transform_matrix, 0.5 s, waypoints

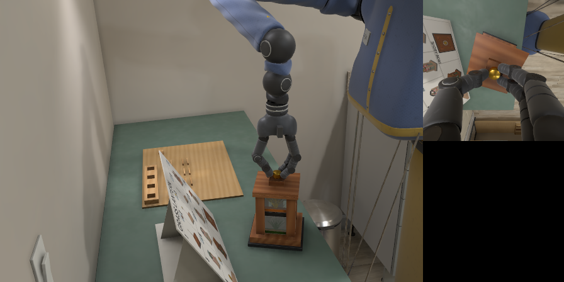R 477 156 224, 1 1 -100, -100 0 -1, 17, tips 0 -21 176, 15 18 178, -15 19 178. Base. Camera 707 1293 850, -4 -91 -41, -100 7 -6
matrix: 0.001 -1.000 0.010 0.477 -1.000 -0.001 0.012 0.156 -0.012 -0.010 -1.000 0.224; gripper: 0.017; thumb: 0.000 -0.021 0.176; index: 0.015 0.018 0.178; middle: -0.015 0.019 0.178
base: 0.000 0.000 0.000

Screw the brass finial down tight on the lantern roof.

matrix: -0.810 -0.586 0.010 0.476 -0.586 0.810 0.006 0.153 -0.012 -0.001 -1.000 0.223; gripper: 0.002; thumb: 0.000 -0.013 0.174; index: 0.015 0.012 0.176; middle: -0.015 0.013 0.176
